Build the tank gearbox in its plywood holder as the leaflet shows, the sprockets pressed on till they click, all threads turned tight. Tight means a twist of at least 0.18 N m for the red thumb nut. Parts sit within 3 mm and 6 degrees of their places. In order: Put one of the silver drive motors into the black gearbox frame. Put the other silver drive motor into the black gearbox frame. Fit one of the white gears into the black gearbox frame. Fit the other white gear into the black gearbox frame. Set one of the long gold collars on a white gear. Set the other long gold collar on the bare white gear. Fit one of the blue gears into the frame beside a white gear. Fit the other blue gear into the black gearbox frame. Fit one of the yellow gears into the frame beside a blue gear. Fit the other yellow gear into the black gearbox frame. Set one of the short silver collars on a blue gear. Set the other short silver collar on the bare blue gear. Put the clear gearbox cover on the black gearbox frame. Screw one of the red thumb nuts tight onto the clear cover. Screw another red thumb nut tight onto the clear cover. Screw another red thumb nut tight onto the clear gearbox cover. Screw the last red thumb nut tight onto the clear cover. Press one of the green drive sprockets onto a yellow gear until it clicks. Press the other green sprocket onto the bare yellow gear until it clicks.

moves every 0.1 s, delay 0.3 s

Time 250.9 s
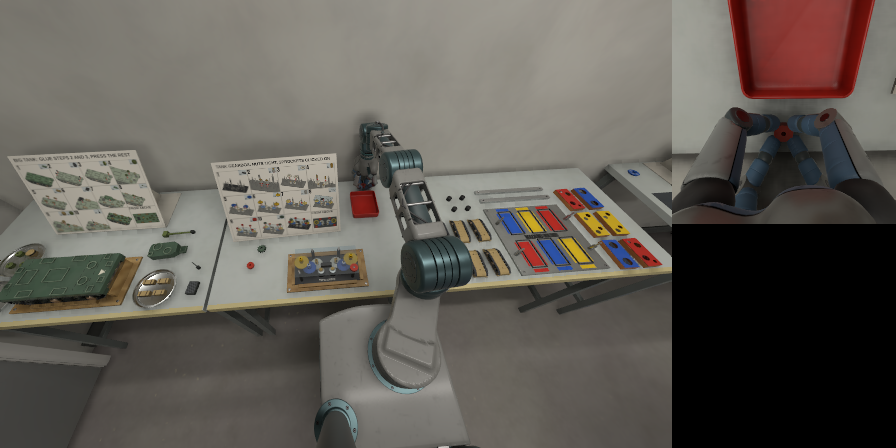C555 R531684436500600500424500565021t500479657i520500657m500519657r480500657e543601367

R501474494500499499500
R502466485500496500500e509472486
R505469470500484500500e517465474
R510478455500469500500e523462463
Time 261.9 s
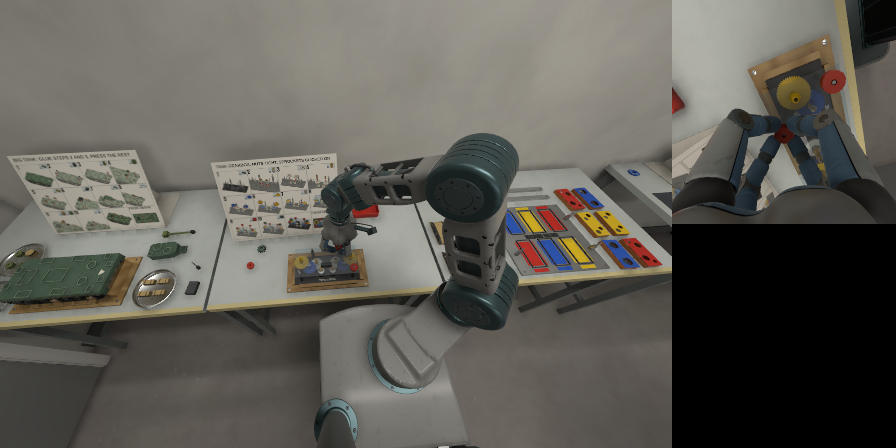C555 R503664342500600500404500472019t500481657i518500657m500520657r480500656e548555307

R500499501500563501500e502503498
R500499501500563501500
R500499501500562500500
R500499501500562500500
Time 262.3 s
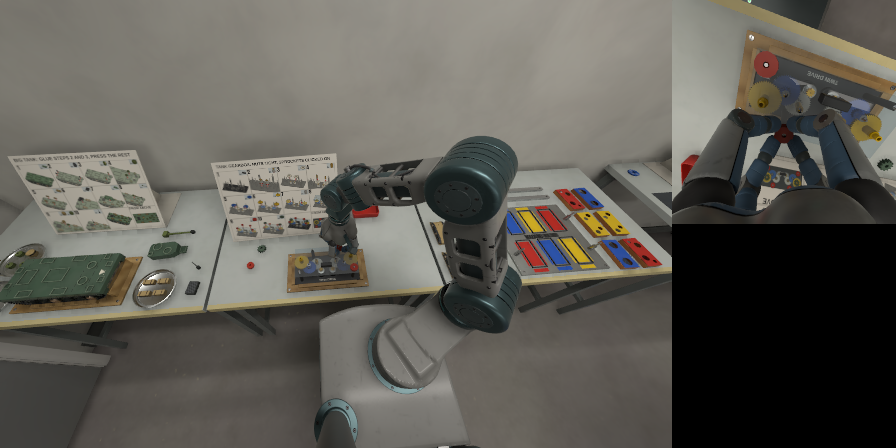C555 R503664342501600500412501548019t500481657i518500657m500520657r480500656e548555307

R500499500500562500500e502503495
R501499500501562500500
R501499500500562500500
R501499501500563500500
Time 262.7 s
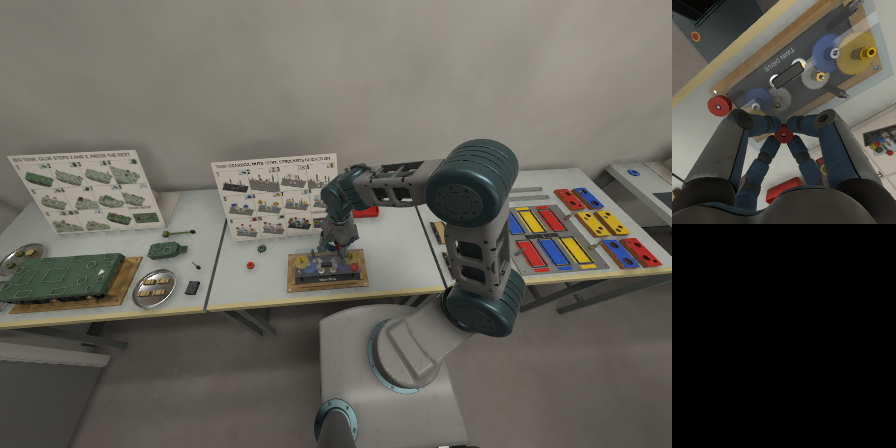C555 R503664342500600500494500600019t500481657i518500657m500520657r480500656e548557306

R501499500500563500500
R501499500501562500500e501504495
R501499500500562500500
R501499500500562500500t500505498i491500496m500492496r508500497
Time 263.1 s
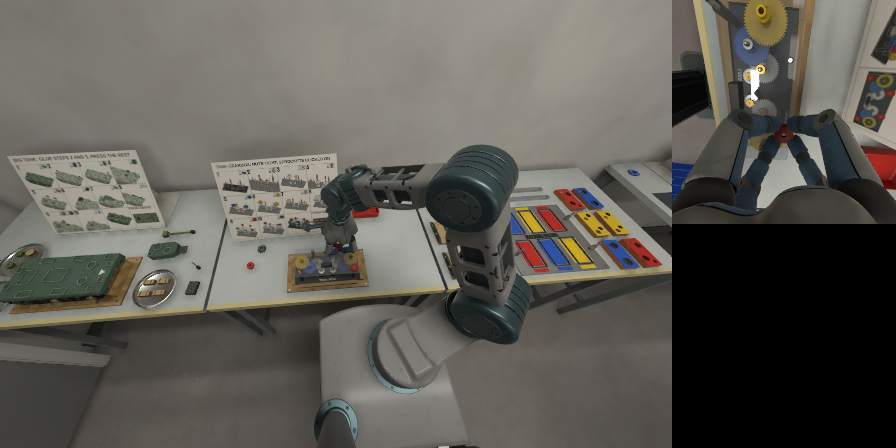C555 R503664342500600500575500566019t500481657i518500657m500520657r480500656e548558305

R500499500500562500500t500502499i497500499m500497499r503500499
R500499500500558500500t500499500i501500500m500501500r499500500
R500499499500538500500t500497500i503500500m500503500r497500500
Rt500496500i504500500m500504500r496500500e501503495
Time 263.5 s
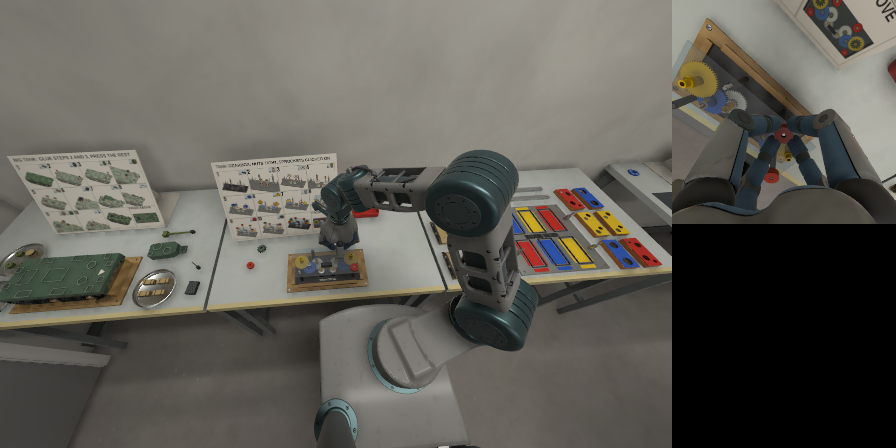C555 R503664342500600500599500483020t500481657i519500657m500520657r479500657e549559304

hold
R501500500500500500500t500497500i503500500r499500500
R500500501t500498500i503500500r499500500
Rt500498500m500501500
